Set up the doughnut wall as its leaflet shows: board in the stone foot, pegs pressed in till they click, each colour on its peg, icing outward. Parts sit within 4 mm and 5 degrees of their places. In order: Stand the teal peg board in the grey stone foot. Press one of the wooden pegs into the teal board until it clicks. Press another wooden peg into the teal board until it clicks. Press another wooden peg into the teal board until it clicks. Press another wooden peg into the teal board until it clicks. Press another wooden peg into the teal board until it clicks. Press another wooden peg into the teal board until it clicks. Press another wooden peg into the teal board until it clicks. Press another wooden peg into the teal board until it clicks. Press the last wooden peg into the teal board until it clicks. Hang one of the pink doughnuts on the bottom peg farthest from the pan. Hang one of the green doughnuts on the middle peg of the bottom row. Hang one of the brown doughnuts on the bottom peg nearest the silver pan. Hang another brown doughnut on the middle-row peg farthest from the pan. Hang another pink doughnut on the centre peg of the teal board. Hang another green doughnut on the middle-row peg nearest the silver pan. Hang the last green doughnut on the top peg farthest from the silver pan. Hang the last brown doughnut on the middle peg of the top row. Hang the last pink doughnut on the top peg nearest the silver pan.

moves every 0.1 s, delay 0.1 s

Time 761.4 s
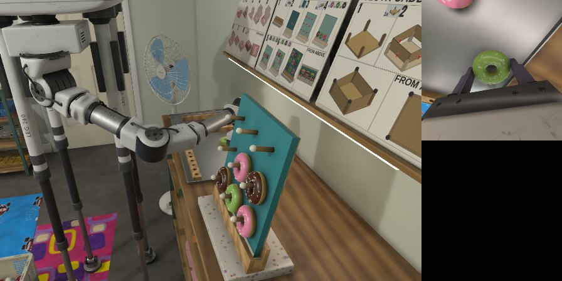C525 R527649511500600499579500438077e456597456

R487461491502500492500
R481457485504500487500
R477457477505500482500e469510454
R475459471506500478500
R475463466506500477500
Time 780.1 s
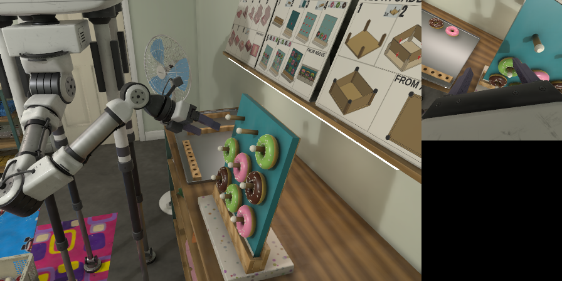C525 R498591465576558528558456432088e391604407

R511519560500498510500
R512519559499499510500
R513519558499499510500
R514520557500498510500
R515521557500498510500
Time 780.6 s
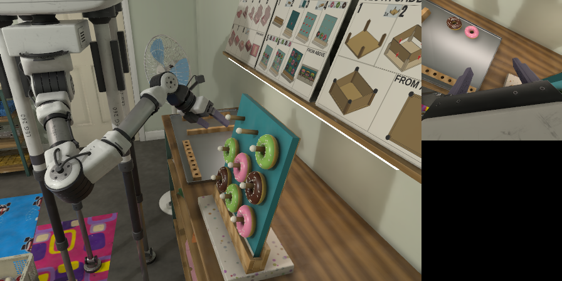C525 R506601497563572529567468433088e422598416

R516521557499498509500e549496538
R517521556500499509500
R518522555500499510500
R519523554500498510500
R521524553500498509500
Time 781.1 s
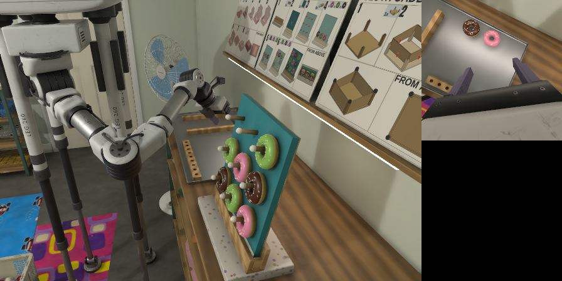C525 R515612524549581531573480435088e443595433

R522525551500499509500
R524526550500499509500
R526528548500498509500
R527530544500498508500
R528531539500499506500
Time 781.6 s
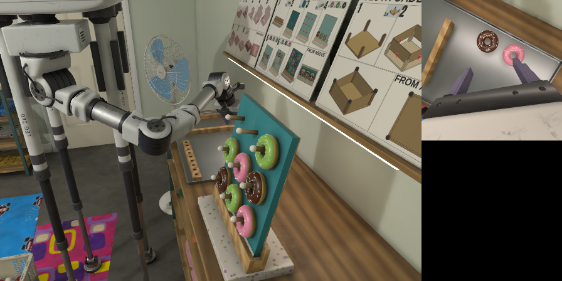C525 R530628555531590532578495438088e461592466

R526529531500500504500
R520522521500500503500
R513513511
R507505504
hold
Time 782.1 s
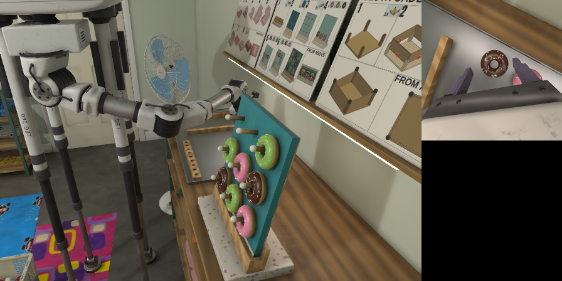C525 R540639567524592532579501438088e464590482

hold
hold
R501506499500500500497
R501512498500500500496
R501519499500500499508
